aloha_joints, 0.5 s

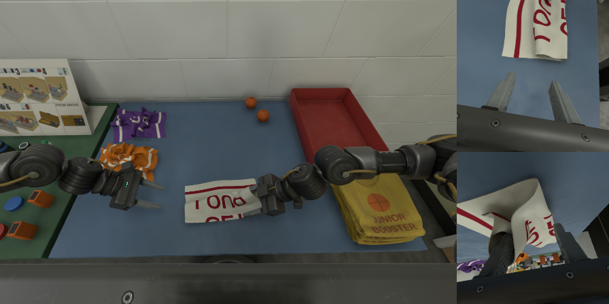R joints 64 42 -100 128 -33 -19 -117, 337 -59 846, -2 69 -72, -100 -3 0, 60. L joints 58 69 -86 128 -40 2 -130, 351 223 868, 2 -69 -72, -100 -3 0, 50. Torso joints 743. Base. Head 0 54. Camera 123 0 1429, 58 0 -81, 0 -100 0
[1.012, 1.197, -1.507, 2.227, -0.696, 0.037, -2.276, 0.45, 1.122, 0.727, -1.750, 2.236, -0.579, -0.324, -2.044, 0.55, 0.743, 0.000, 0.000, 0.000, -0.001, 0.949]

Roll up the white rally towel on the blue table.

[1.252, 0.885, -1.574, 2.313, -1.102, -0.238, -1.799, 0.39, 1.408, 0.452, -1.839, 2.291, -0.998, -0.393, -1.486, 0.44, 0.743, 0.000, 0.000, 0.000, -0.002, 0.949]
